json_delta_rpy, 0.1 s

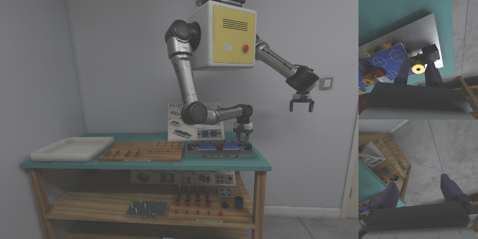R -119 -560 1037, 1 0 -100, -76 -65 -1, 94. L -52 -112 900, 0 0 -100, -91 -42 0, 36. Base. Camera -714 638 1228, 87 -45 -20, -47 -88 -4

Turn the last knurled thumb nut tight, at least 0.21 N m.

{"left": {"position": {"x": -0.1, "y": -0.2, "z": 0.9}, "rotation": {"roll": 0.2, "pitch": -0.1, "yaw": 11.9}}}
